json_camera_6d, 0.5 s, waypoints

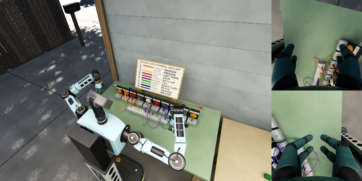R 294 293 1080, 9 74 66, -64 56 -54, 19, tips 19 -18 131, 19 18 131, -19 18 131, -19 -18 131. L -340 18 1426, 9 74 67, 33 -65 68, 112, tips 19 66 131, 19 -66 131, -19 -66 132, -19 66 132. Base. Camera 1154, -9 -75 -66
{"right": {"position": [0.294, 0.293, 1.080], "rotation": [0.766, 0.375, -0.521, -0.636, 0.555, -0.535], "gripper": 0.019, "thumb": [0.019, -0.018, 0.131], "index": [0.019, 0.018, 0.131], "middle": [-0.019, 0.018, 0.131], "ring": [-0.019, -0.018, 0.131]}, "left": {"position": [-0.340, 0.018, 1.426], "rotation": [-0.941, -0.156, 0.301, 0.327, -0.654, 0.682], "gripper": 0.112, "thumb": [0.019, 0.066, 0.131], "index": [0.019, -0.066, 0.131], "middle": [-0.019, -0.066, 0.132], "ring": [-0.019, 0.066, 0.132]}, "base": [0.000, 0.000, 0.000]}

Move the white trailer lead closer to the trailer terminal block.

{"right": {"position": [0.295, 0.290, 1.085], "rotation": [0.766, 0.373, -0.524, -0.637, 0.552, -0.539], "gripper": 0.019, "thumb": [0.019, -0.017, 0.131], "index": [0.019, 0.017, 0.131], "middle": [-0.019, 0.018, 0.131], "ring": [-0.019, -0.018, 0.131]}, "left": {"position": [-0.338, 0.016, 1.432], "rotation": [-0.941, -0.155, 0.302, 0.328, -0.650, 0.686], "gripper": 0.112, "thumb": [0.019, 0.066, 0.131], "index": [0.019, -0.066, 0.131], "middle": [-0.019, -0.066, 0.131], "ring": [-0.019, 0.066, 0.131]}, "base": [0.091, 0.050, 0.004]}
